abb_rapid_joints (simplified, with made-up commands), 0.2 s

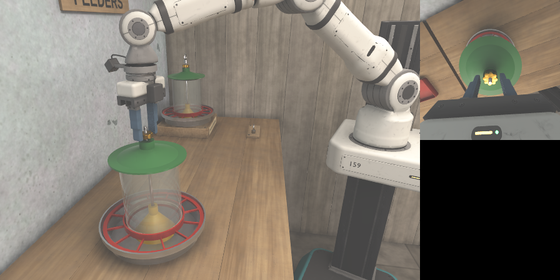R joints 41 47 61 -1 72 -137, 577 -451 1063, 1 -2 -100, -99 -11 0, 44. Torso joints 547. Base. Camera 1032 21 1296, -78 -51 -37, -54 84 -1
MoveAbsJ [40.9,47.0,60.5,-0.6,71.5,-137.3], v10, fine, tool0;
g_MoveTo 44.3;
Set_torso [546.5];
Set_base [0.0,0.0,0.0];

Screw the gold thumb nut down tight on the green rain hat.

MoveAbsJ [41.1,46.7,61.0,-0.4,71.2,-148.0], v10, fine, tool0;
g_MoveTo 21.3;
Set_base [0.1,0.0,0.0];
